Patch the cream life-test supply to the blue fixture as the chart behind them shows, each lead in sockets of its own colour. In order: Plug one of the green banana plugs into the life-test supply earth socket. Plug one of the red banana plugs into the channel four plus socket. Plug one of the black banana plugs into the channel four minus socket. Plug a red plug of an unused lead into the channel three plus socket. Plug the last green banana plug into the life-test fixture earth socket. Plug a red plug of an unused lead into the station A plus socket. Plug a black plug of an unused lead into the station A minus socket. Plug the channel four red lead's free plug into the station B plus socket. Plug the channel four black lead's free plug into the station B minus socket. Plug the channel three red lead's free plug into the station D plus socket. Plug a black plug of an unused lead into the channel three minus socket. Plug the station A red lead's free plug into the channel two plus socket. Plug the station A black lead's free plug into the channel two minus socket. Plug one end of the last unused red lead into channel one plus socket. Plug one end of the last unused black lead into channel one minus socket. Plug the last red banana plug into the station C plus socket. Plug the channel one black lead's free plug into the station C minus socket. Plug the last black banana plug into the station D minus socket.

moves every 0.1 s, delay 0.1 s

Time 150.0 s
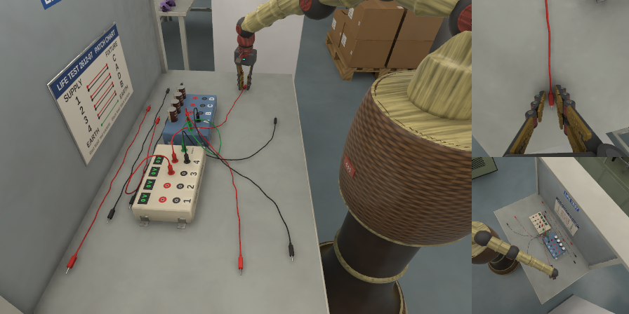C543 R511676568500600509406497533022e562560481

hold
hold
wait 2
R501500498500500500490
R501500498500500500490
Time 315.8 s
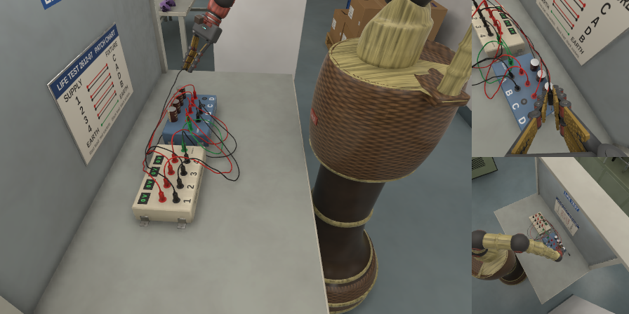C543 R456628518448579467422470555011e543492499

R524495494486509510500
R525496494487509511500
R525496493487508511500
R525497492486508510500
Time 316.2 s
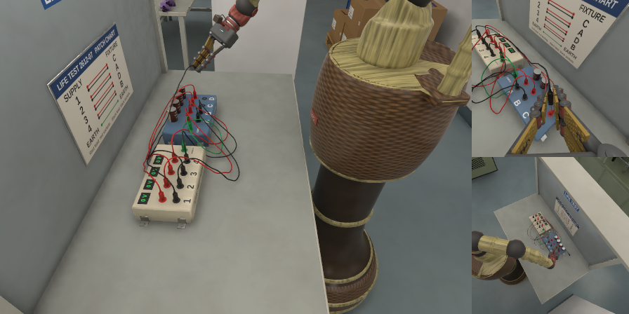C543 R466627516432563462434472570011e552494503

R525498492486508510500
R524501491487509510500
R522506490487509511500
R519512489486508511500
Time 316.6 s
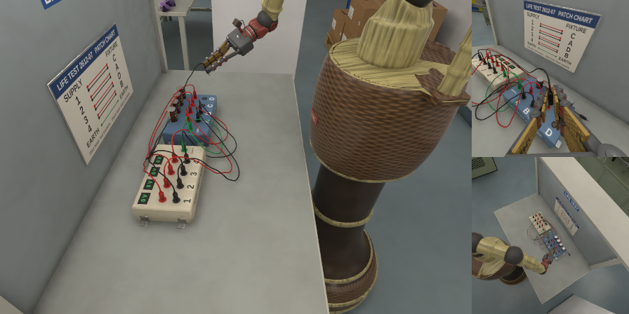C543 R476627513419544461448478582011e559500507

R509519490486508510500
R498524493487509510500
R491525496488509510500
R488525497488508509500
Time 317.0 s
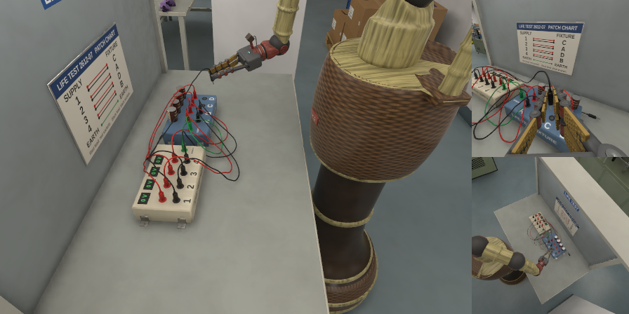C543 R480634510410524464461488591011e559517513

R487524498490507508500
R487522499492506506500
R489521499
R490520499
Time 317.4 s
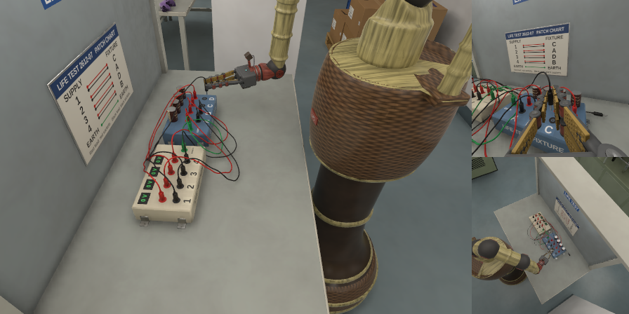C543 R475644510405509470470497595011e554537514

R493516499500501500500
R496511498
R499504499500500500500
R500500500
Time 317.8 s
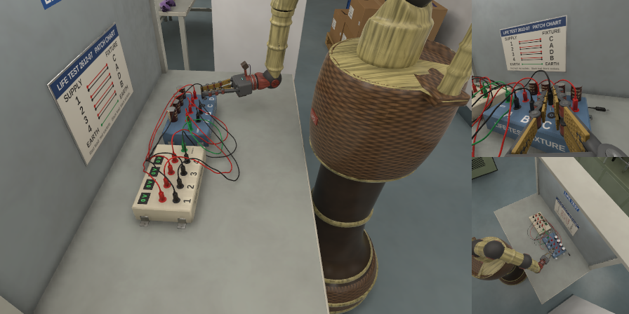C543 R471652510404506473472499596011e551545513

hold
R501498499
hold
hold
R500501499
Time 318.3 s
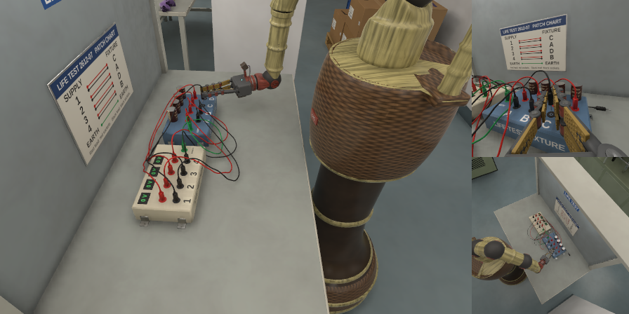C543 R471653510404507472472499596011e551546513

R500505499
R500506499
R501505499
R501503499
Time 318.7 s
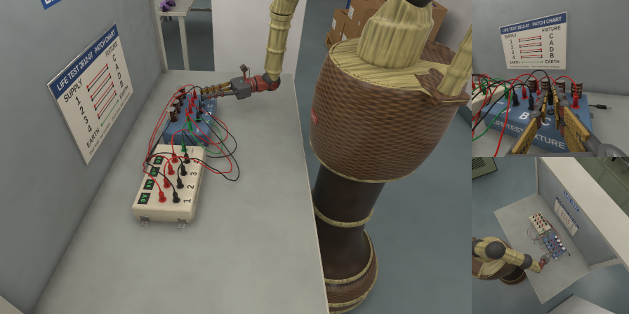C543 R470655510404506472472499596011e550548513

R501503499
R501502499
R501502499
hold
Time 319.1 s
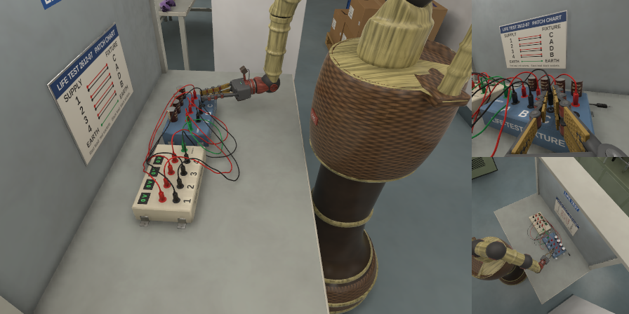C543 R470657510404506472472499596011e550550513

R502500499
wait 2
R502502499
R501505499500500499500
R501508498501500498500
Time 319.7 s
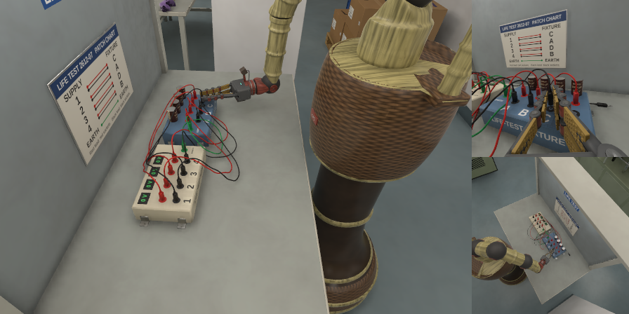C543 R470658510404506472472499596011e550551513

R501509498e501505496
R502509498501500497500
R502511498
R502511498
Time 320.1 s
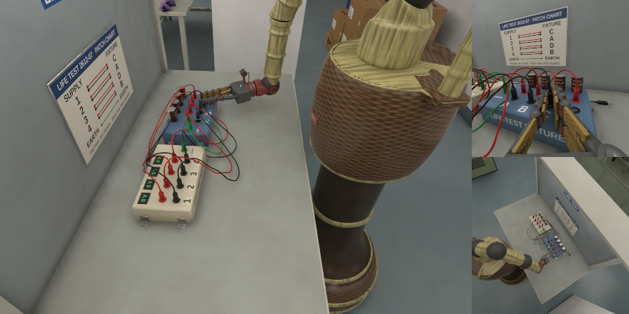C543 R470660510404507472472498596011e551553512

R502511498500501496500
hold
R502510497
R502506498500500497500
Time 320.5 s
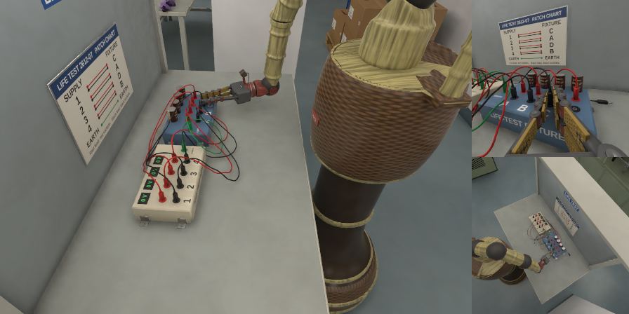C543 R470660510404507472472498596011e550554512

R502502498500500498500
R502498499500500499500
R501496499500500500500
R501495499
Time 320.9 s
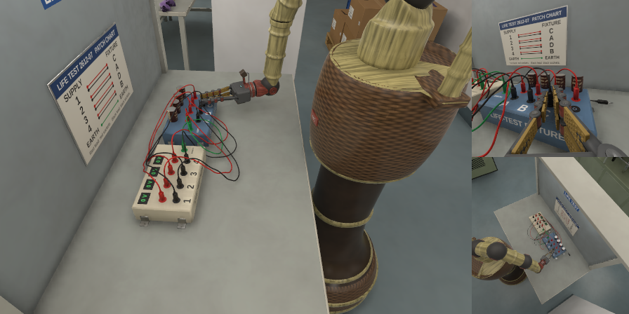C543 R470660510404507472472499596011e551554513

hold
hold
R502495499500500501511
hold
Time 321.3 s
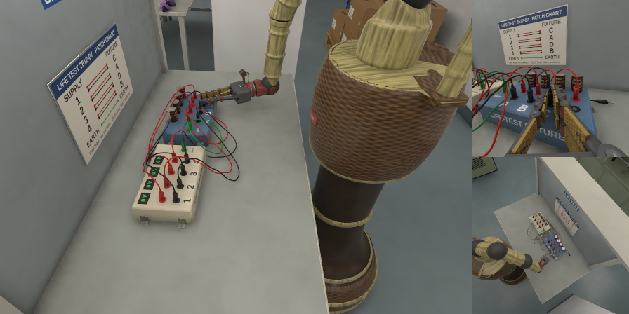C543 R470660510404507472472499596011e551553513

hold
hold
hold
hold
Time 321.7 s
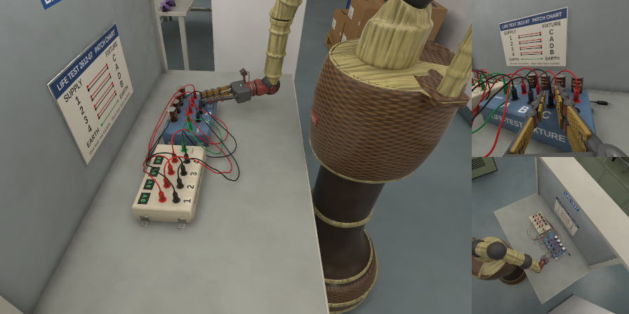C543 R470659510404507472472498596023e551552513

R504499501
R512498502
R522494505
R530489507
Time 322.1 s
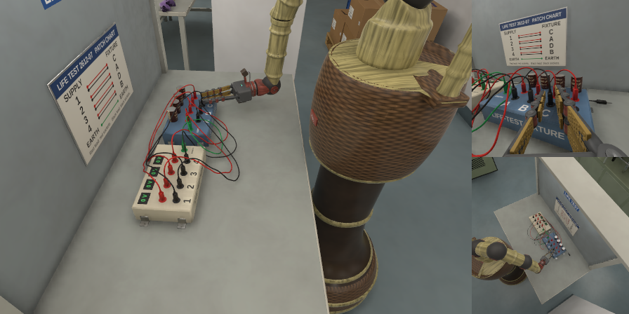C543 R471660510404507472472499596022e552553513

R534479507502498499500
R533468505506495495500
R527458504510493492500
R521455502512491491500
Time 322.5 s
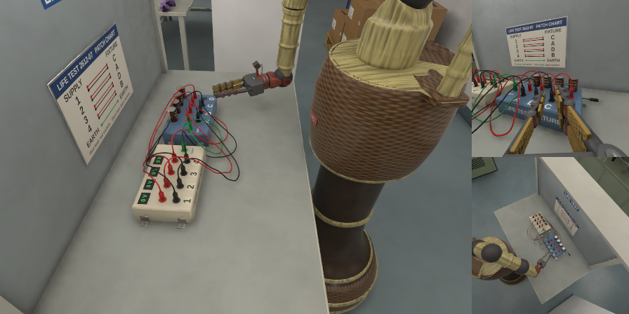C543 R483654513405509471471497596022e561542518

R515454502512490490500
R509455506513489490500
R504457511513489490500
R499461518513489490500
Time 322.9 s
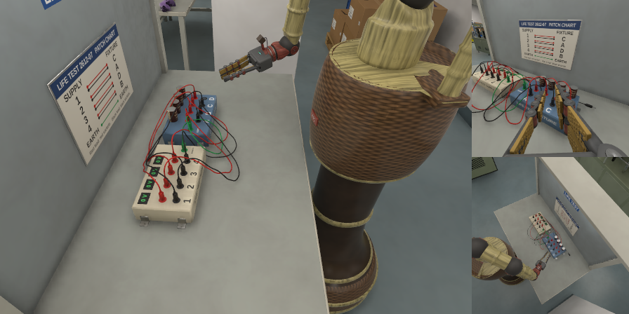C543 R492634515412530463457485589022e567513515

R494465523513489490500
R489471528513490489500
R484477529513490489500
R481482530513490490500
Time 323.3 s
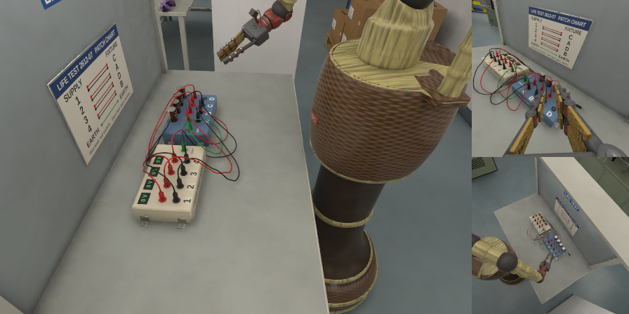C543 R489620525424550458442477578022e568494511

R478487529513490490500
R476490528513491490500
R474493526513491490500
R471495523514491490500
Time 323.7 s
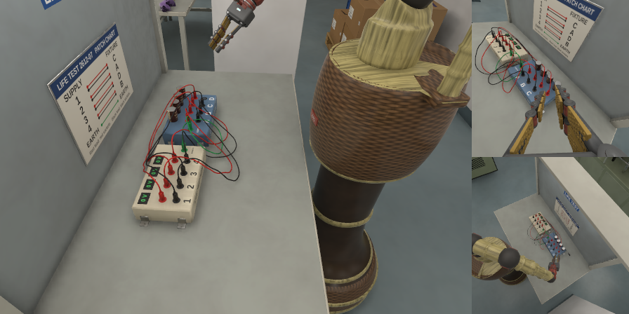C543 R480615537439568459428473564022e562488510

R469498519514491490500
R466501515514491490500
R465504511513491490500
R464507509513491490500
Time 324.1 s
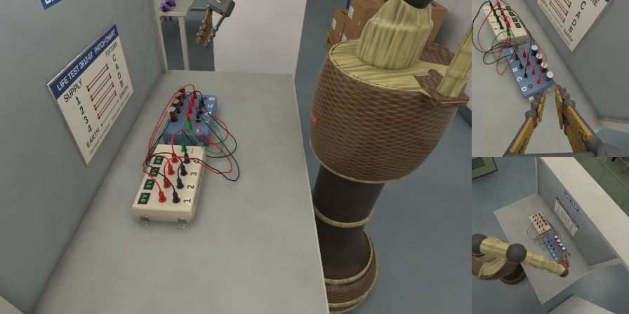C543 R467615546455583467416474548022e551489509

R465511506514491490500
R466515504514491490500
R467520502513491491500
R469526502513491491500
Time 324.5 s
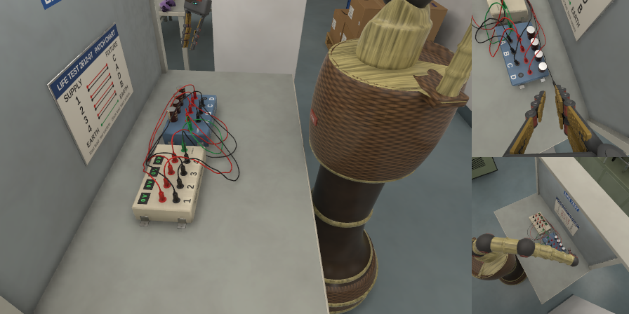C543 R451620549473594478407481532022e536496507

R473532502514491490500
R477538501514490490500
R482543500513491491500
R488547500513491491500
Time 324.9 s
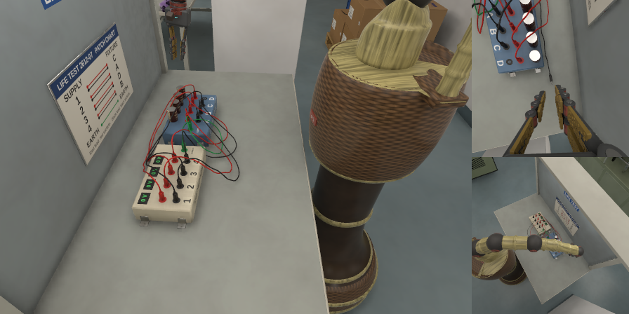C543 R438633551489599494402490516022e522512504

R493546500511492492500
R497543499507495496500
R499537499503498499500
R501531499
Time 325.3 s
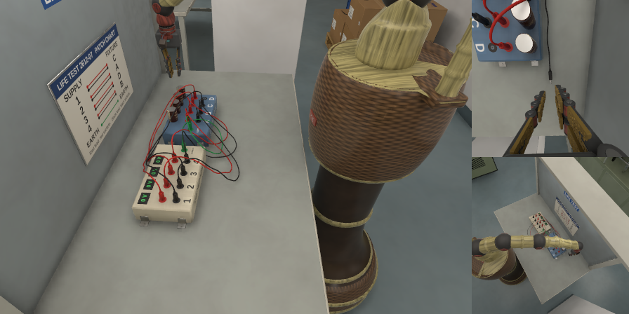C543 R433651551500600507400500505022e513531500

R502525499
R503518498
R502511498
hold
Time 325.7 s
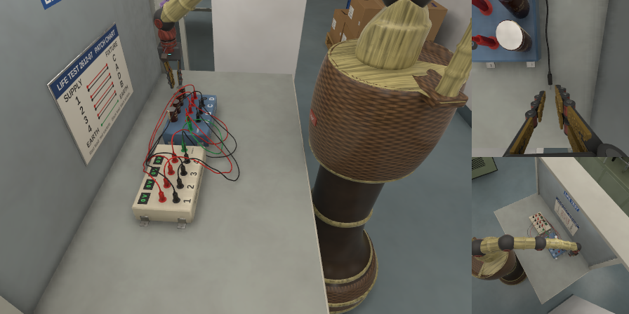C543 R433665551501600508400501504022e512542500

hold
hold
hold
hold
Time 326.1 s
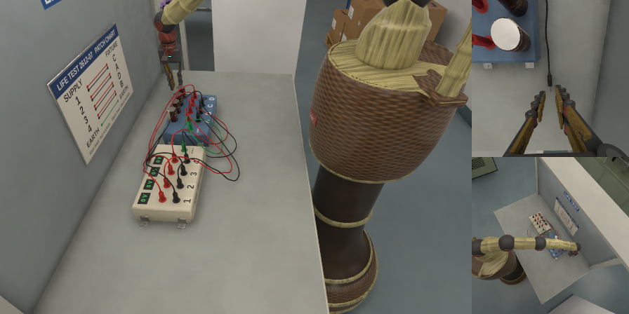C543 R433666551500600508400500504022e512543500

hold
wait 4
R501501491
R501506483
R501512480
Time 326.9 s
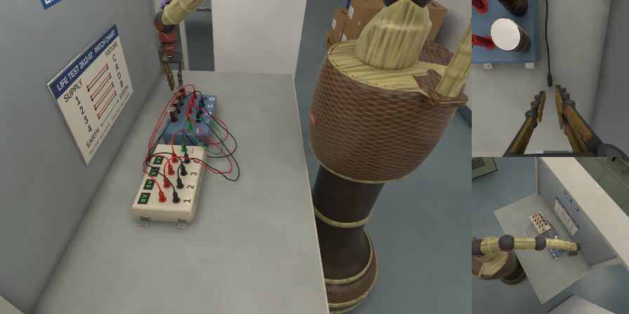C543 R433666550500600508400500504022e512543500

R501515483501499500500
R501515490
R502514495
R502510498
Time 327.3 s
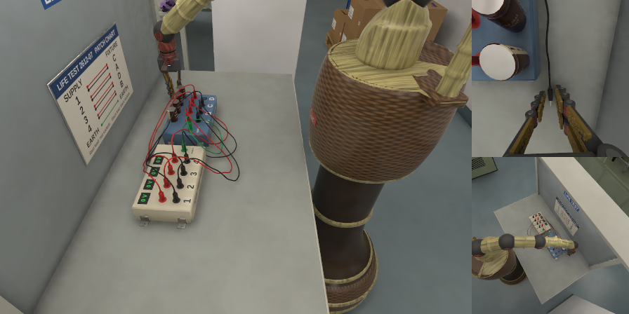C543 R433672544501600509400500504022e511545497

R502507498
hold
hold
hold
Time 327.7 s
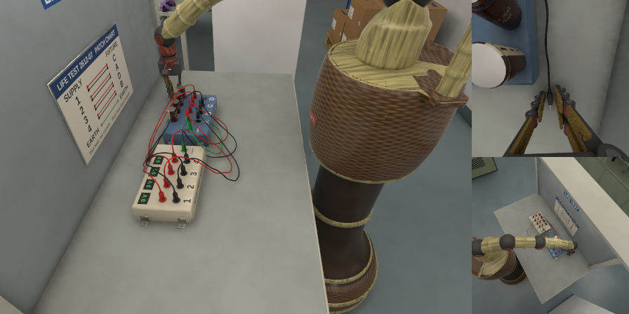C543 R432676543500600509400500503022e511548497

hold
hold
hold
R503501499500500499478
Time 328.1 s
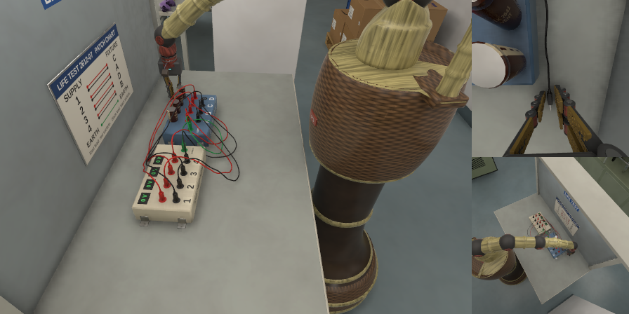C543 R432676543500600509400500503022e511549497

hold
hold
hold
hold
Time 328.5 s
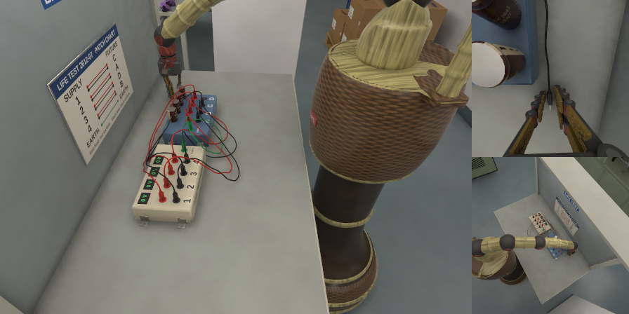C543 R432676543500600509400500503022e510549497

R504501498
hold
hold
R504501498500499500500
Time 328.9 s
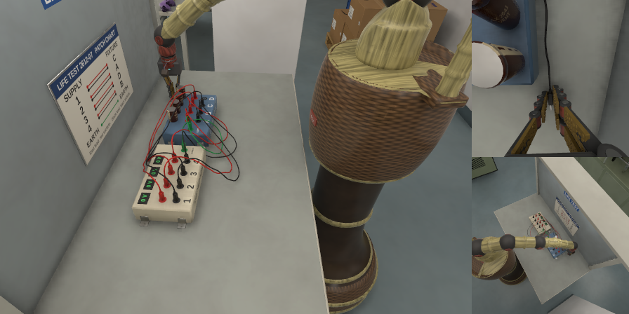C543 R432676544500600509400500504012e510549497

hold
hold
hold
R504491498
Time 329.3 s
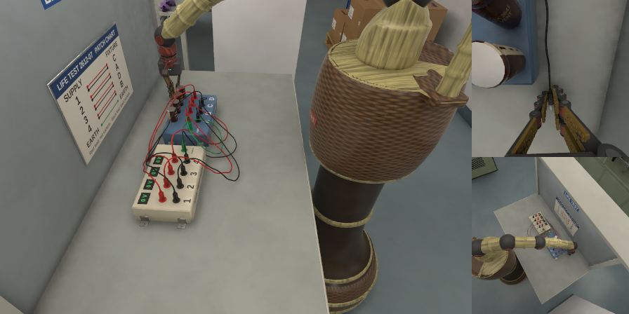C543 R432676543500600509400499503011e511549497

R504479498
R502464499
R503455499
R507448498
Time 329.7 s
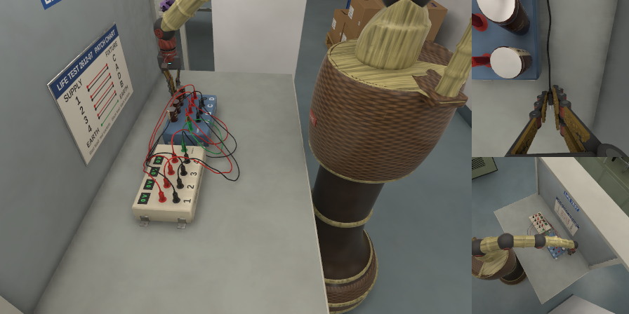C543 R433667543500600509400499503011e511541497

R510444498
R517445497499501500500
R522451495497503501500
R525461494492506504500
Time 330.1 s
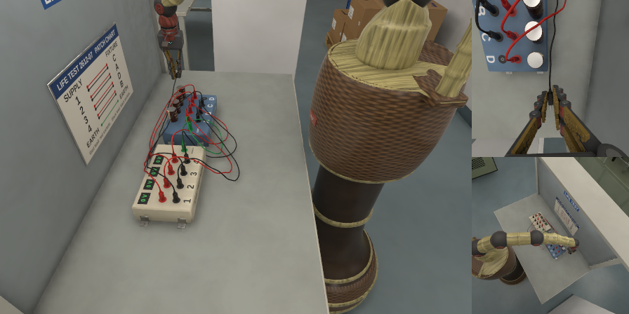C543 R437648543499600509400499503011e515519495

R525471494488508508500
R525480494486509510500
R524484494486510510500
R524486493486510510500
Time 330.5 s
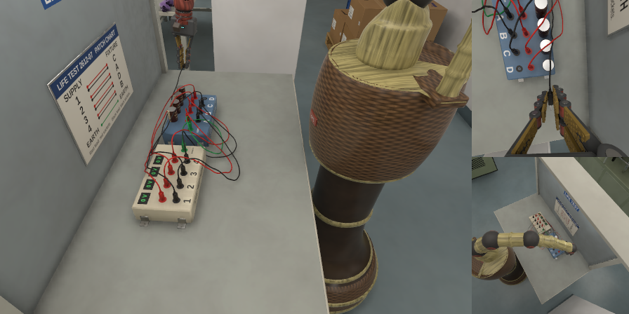C543 R448635540487599494402488516011e525503498

R523488492486510510500
R523490492486510510500
R523491493486509511500
R523491493486509511500
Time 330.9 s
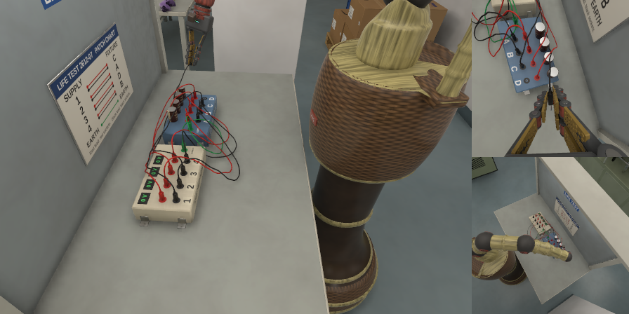C543 R457631537471593478408479533011e536495503

R522492493486510511500
R522492493486510510500
R522493493486509510500
R521493493487509511500
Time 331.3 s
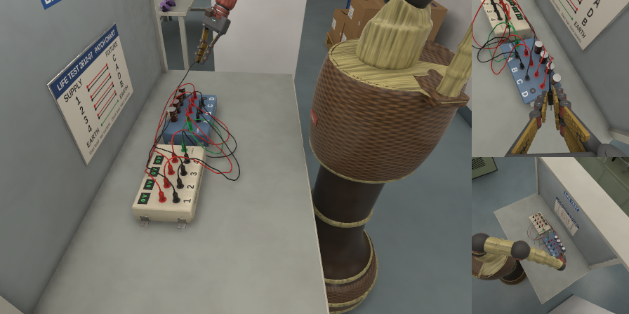C543 R466628535454582466417474550011e546494507

R521494492487510511500
R521495492487510510500
R522495492486509510500
R522497490486509511500
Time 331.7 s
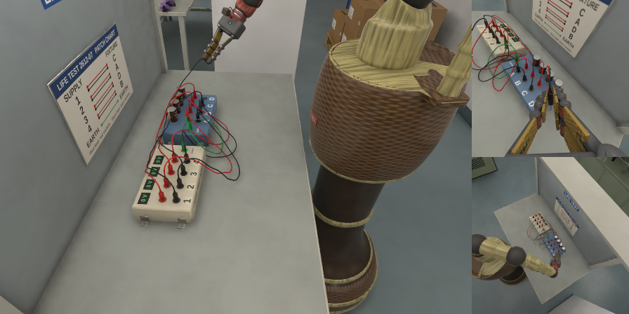C543 R474626532437567460429473565011e555495511

R520498490487510511500
R519501487487510511500
R516504485487509510500
R509511485487509510500
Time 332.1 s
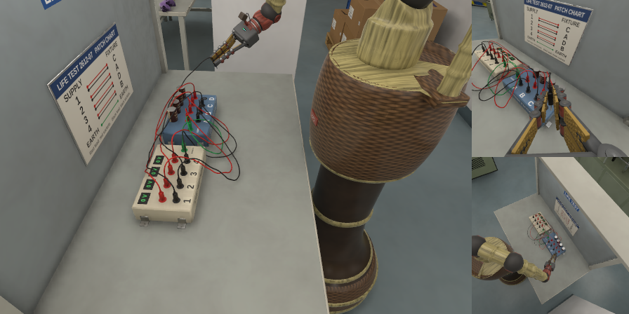C543 R483627528422548459444477579011e562500515

R500516487487509511500
R493520491486510511500
R489521494486510510500
R487521496488510510500
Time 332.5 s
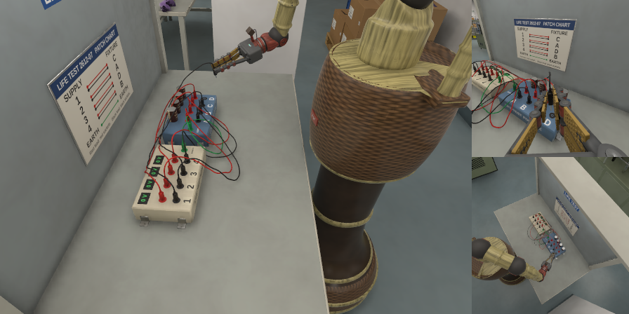C543 R482634524411527462458487590011e562515519

R486521497489509510500
R487521497490508508500
R487520498491507507500
R488520499
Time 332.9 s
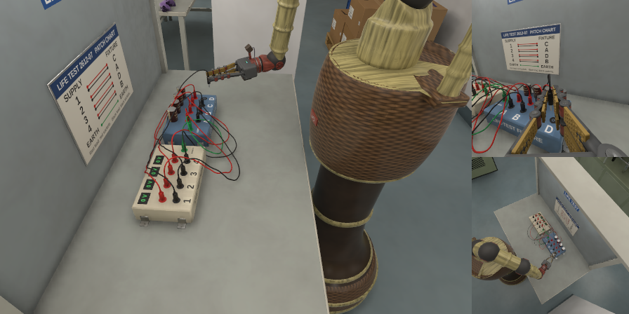C543 R476644523405510470470497595011e558534521

R490520499
R493516500
R496511499
R498504499
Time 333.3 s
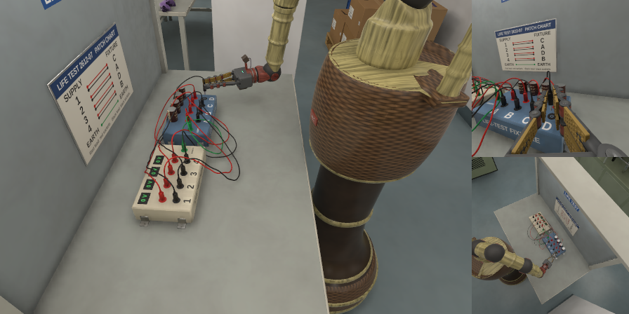C543 R472652523404507472472499596011e554546520

hold
hold
R501499499
hold
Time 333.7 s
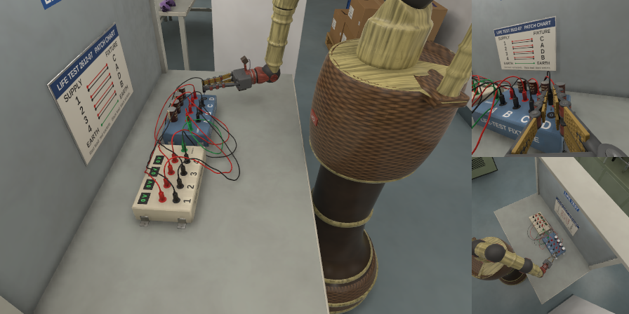C543 R471653523404507472472498596011e554547520

hold
hold
R501501499
R500505499
R500506499
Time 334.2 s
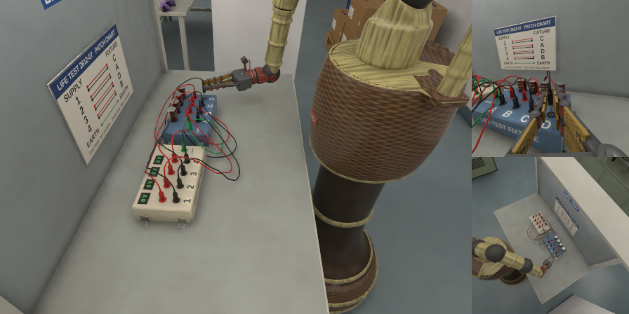C543 R471653523404507472472499596011e554547520

R500505500
R501504499
R502503499
R501502499
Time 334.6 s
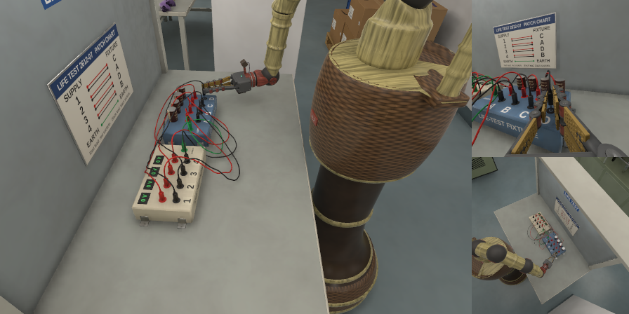C543 R471656523404507472472499596011e554551520

R500502500
hold
hold
hold
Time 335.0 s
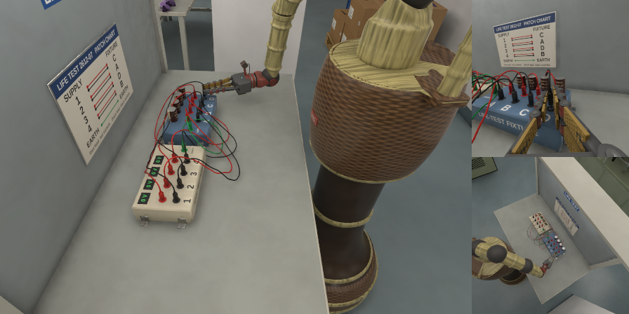C543 R471657523404507472472499596011e554552520

R501503499500501499500
R501506499
R501508499500500499500
R501508499501500498500
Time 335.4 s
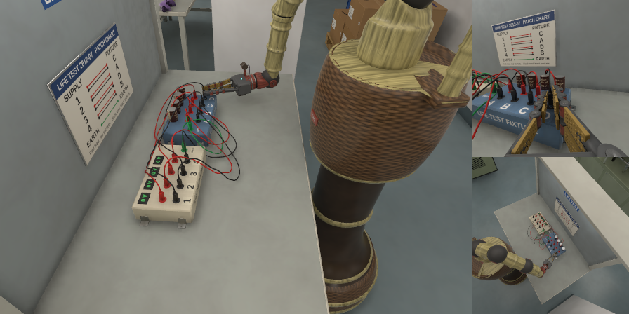C543 R471659523404507473472499596011e553553520

R501510498
R502510498501500497500
R502511498
R502512498
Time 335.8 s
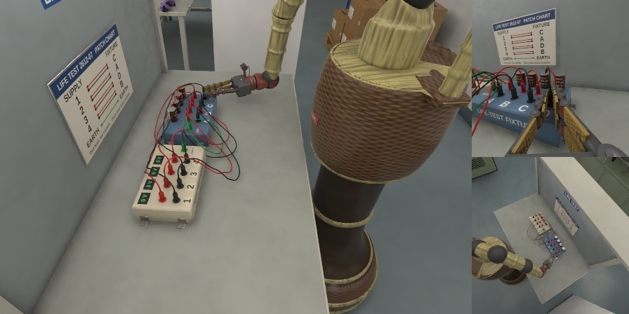C543 R471660523404507472472499596011e553555520

R502513497501501496500
R502512497
R502508498500501497500
R502504498500501498500
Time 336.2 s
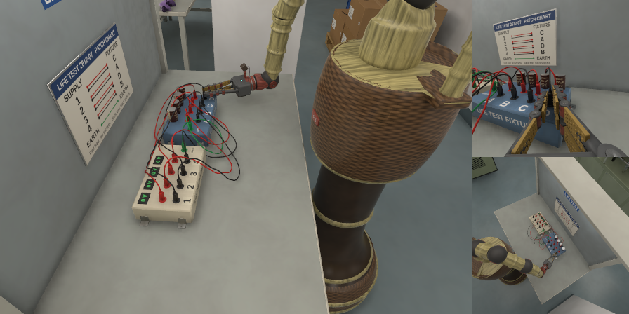C543 R471660523404507472472498596011e553556520

R501500499500501499500
R501498499
R501497499
R501497499500500500500
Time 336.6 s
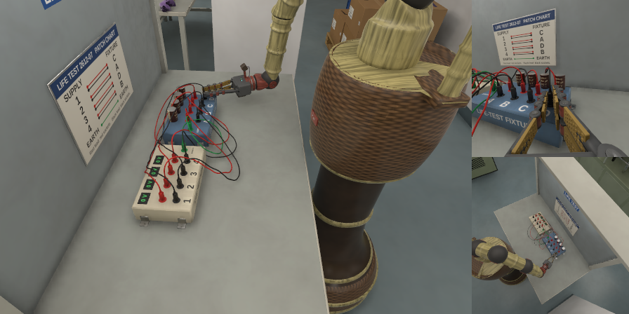C543 R471660523404507472472499596011e553555520

hold
hold
R502501499500500499500
R502505499501500498500
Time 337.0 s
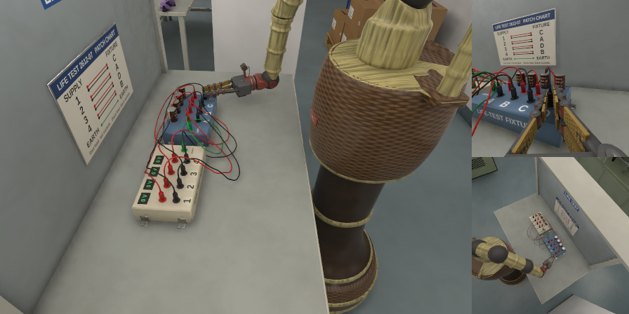C543 R471660523404507472472499596011e553554520

R502509498501500497500
R502512498501501496500
R502515498501501495500
R502518497501501494500
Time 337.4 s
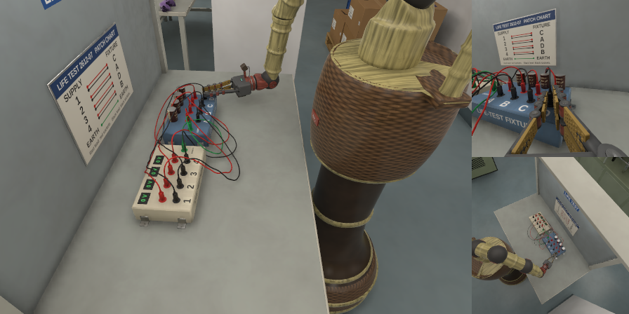C543 R471660523404507472472498596011e553555521

R502520497
R502519497501500494500
hold
R502518497
